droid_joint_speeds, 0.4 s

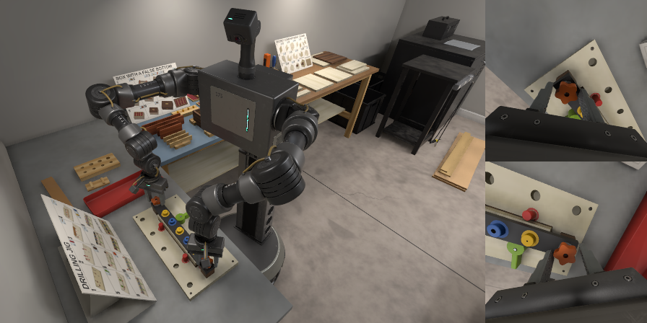R joints 92 20 -112 114 -69 -7 162, 441 -145 86, 0 0 -100, 35 -94 0, 50. L joints 103 22 -132 102 -51 4 -162, 512 211 86, 0 0 -100, 51 -86 0, 50. Torso joints 789. Base. Camera 865 589 948, -63 -45 -63, -61 79 4

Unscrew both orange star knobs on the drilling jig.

[0.00, 0.00, 0.00, 0.00, 0.00, 0.00, 0.00, 0.93, 0.00, 0.00, 0.00, 0.00, 0.00, 0.00, 0.01, 0.91, 0.000, 0.000, 0.000, 0.000]
